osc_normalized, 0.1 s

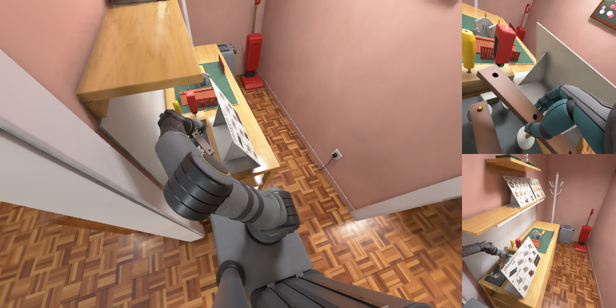R 482 180 170, 17 17 -97, 48 -87 -7, 27, tips 13 20 105, 17 59 105, 4 60 105. Base. Head -15 58. Camera 6 142 715, 51 -14 -85, -26 -97 0

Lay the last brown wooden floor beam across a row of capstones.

[-0.016, -0.006, -0.006, -0.010, 0.051, -0.098, 0.70, 0.000, 0.000, 0.000, 0.000, 0.000, 0.000, 0.000, 0.000, 0.000, 0.000, 0.000, 0.000, 0.000, 0.000]
